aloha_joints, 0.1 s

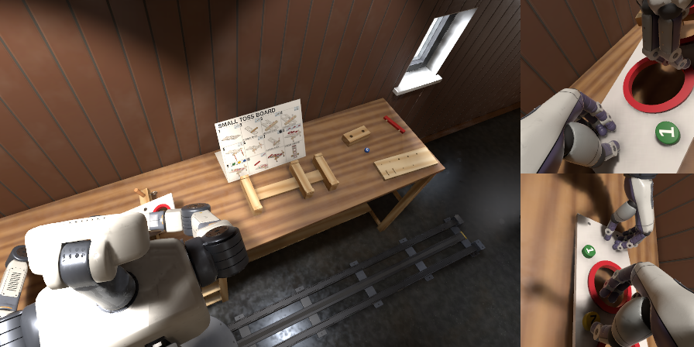R joints 41 1 -77 77 23 -71 17, 462 104 103, 0 -34 -94, 60 75 -27, 36, tips 15 21 124, 23 72 125, 6 72 125, -10 40 66, -21 39 60. L joints 17 33 -30 64 89 -43 -53, 536 241 40, -3 -29 -96, -80 58 -15, 13, tips 14 -33 125, 21 -61 126, 4 -62 125, -12 -62 121, -27 -64 109. Torso joints 901. Base. Camera -197 -142 1362, 47 -28 -84, -43 -90 6
[0.305, 0.576, -0.519, 1.124, 1.547, -0.743, -0.918, 0.14, 0.014, -0.033, 0.125, 0.021, -0.061, 0.126, 0.004, -0.062, 0.125, -0.012, -0.062, 0.121, -0.027, -0.064, 0.109, 0.712, 0.025, -1.344, 1.345, 0.395, -1.236, 0.300, 0.38, 0.015, 0.021, 0.124, 0.023, 0.072, 0.125, 0.006, 0.072, 0.125, -0.010, 0.040, 0.066, -0.021, 0.039, 0.060, 0.901, 0.000, 0.000, 0.000]

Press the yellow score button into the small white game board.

[0.305, 0.568, -0.520, 1.110, 1.549, -0.741, -0.930, 0.16, 0.014, -0.032, 0.125, 0.021, -0.062, 0.125, 0.003, -0.061, 0.125, -0.012, -0.062, 0.121, -0.027, -0.064, 0.109, 0.718, 0.004, -1.342, 1.303, 0.398, -1.217, 0.290, 0.38, 0.015, 0.021, 0.124, 0.024, 0.073, 0.125, 0.006, 0.072, 0.125, -0.010, 0.040, 0.066, -0.021, 0.039, 0.060, 0.901, 0.000, 0.000, 0.000]
